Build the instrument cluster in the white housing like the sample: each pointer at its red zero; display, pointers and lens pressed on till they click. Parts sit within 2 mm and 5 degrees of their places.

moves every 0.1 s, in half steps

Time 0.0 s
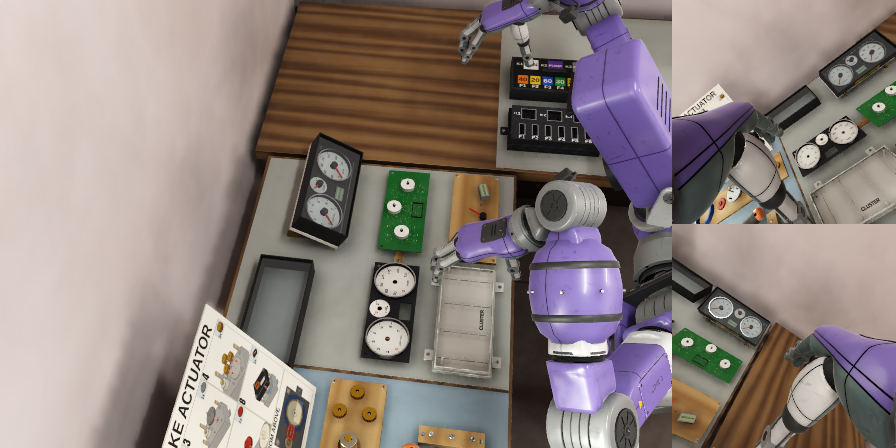C553 R561734519500600500402500519096t515488623i521606624m504606625r487607622e614738560 L541744410500600500598500481096t515512623i521394624m504394625r487393622e571739344

hold
R502494499 L500494500e493500504
R503480501e503482498 L503480501e482498512
R504462499e505466497 L504464499e478490517
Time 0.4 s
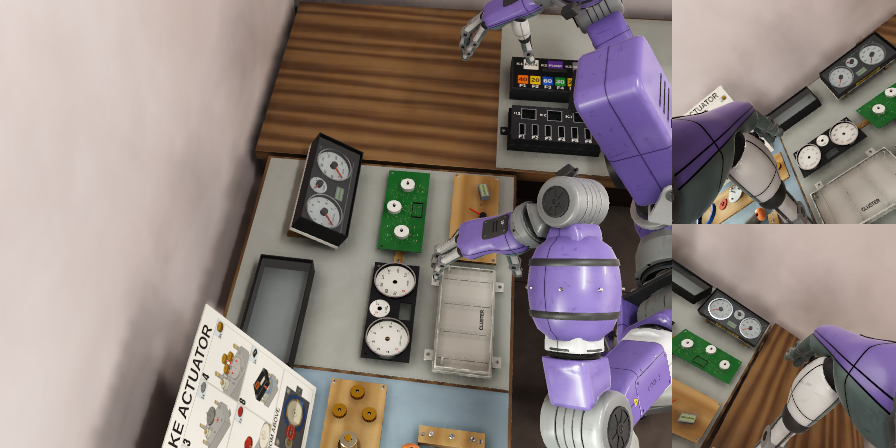C553 R561731519500600500402500519096t515488623i521606624m504606625r487607622e614736560 L542741410500600500598500481096t515512623i521394624m504394625r487393622e569739345

R503450501501500502500e501458494 L503450498501500502500e483476518
R502446499e500454493 L502446499e493464514
R499454498e501458494 L500454500e500460507
R500460500e502460496 L498460501e505460504
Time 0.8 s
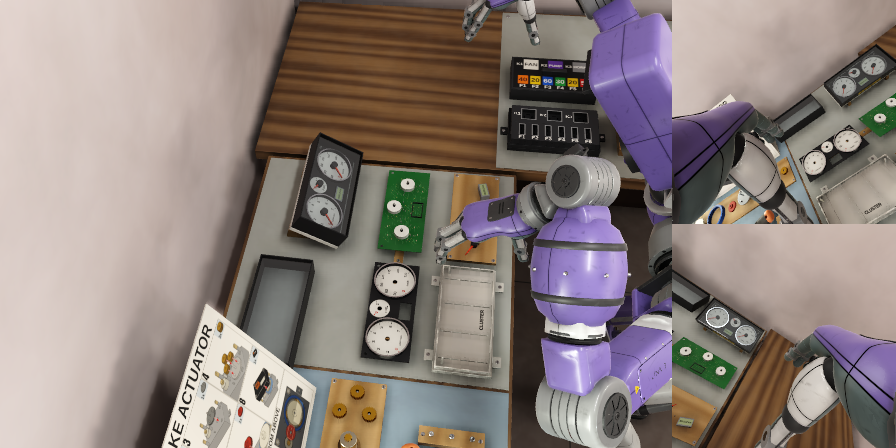C553 R562720519499600501402499519096t515488623i521606624m504606625r487607622e614726559 L542730410499600501598501481096t515512623i521394624m504394625r487393622e568732348

R498464501e503464498 L498464501e506462501
R498460501e502460496 L498460501e504460502
R497464499e503462498 L497464499e506462501
R496472501499500498500e507466500 L497472499499500498500e506466498
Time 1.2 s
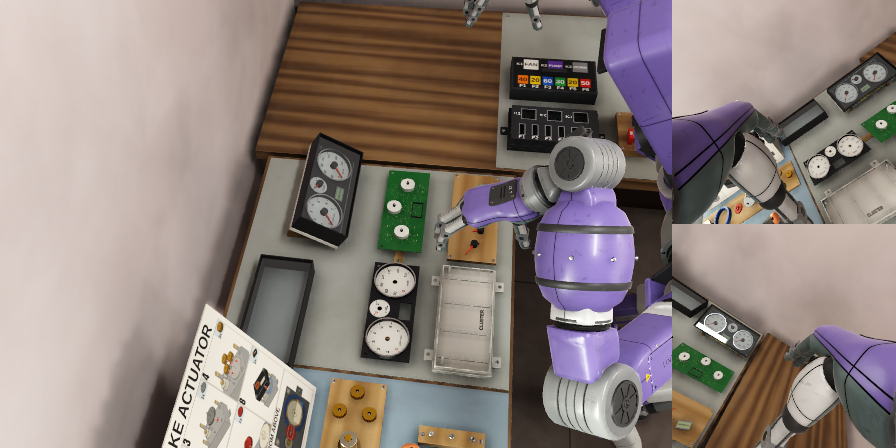C553 R561712519499600500402499519096t515488623i521606624m504606625r487607622e615718558 L542722410499600501598501481096t515512623i521394624m504394625r487393622e569724348

L497490499e505482497
R498500501 Le500496500
L498500501
hold
